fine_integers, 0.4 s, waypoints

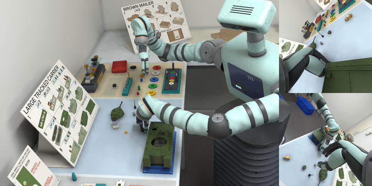R 392 -350 202, 0 0 -100, 53 85 0, 26, tips 12 20 104, 18 59 105, 4 59 106. L 503 -212 14, 0 0 -100, 2 100 0, 12, tips 13 -22 104, 13 -56 106, 5 -37 59. Base. Camera 1035 864 919, -38 -77 -52, -87 49 -9
39176,-35024,20236,-8651,-30193,-1,2600,1246,2038,10420,1759,5911,10491,382,5886,10560,50268,-21156,1396,-381,-31383,4,1152,1270,-2239,10437,1294,-5611,10555,524,-3692,5906,0,0,0

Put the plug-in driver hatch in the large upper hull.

39183,-35018,20234,-8652,-30196,13,2625,1237,2014,10424,1754,5851,10466,383,5942,10479,50256,-20964,5448,-308,-31377,-4,0,1345,-2698,10369,1337,-5166,10468,515,-3677,5942,2,-7,5
